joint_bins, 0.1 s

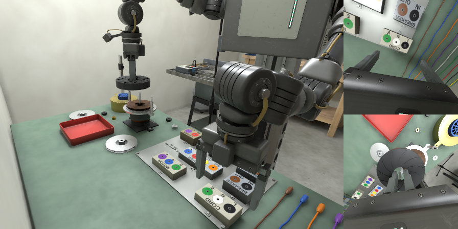R joints 108 42 -117 108 -72 8 17, 501 -314 1078, 0 0 -100, -67 -74 0, 16. L joints 43 -9 0 67 -20 -110 24, 639 153 960, 0 0 -100, 0 100 0, 110. Torso joints 862. Base. Camera 956 277 1253, -69 -60 -40, -67 74 3

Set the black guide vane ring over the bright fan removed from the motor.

121 117 127 110 132 129 122 45 128 128 128 129 128 128 128 255 128 128 128 128
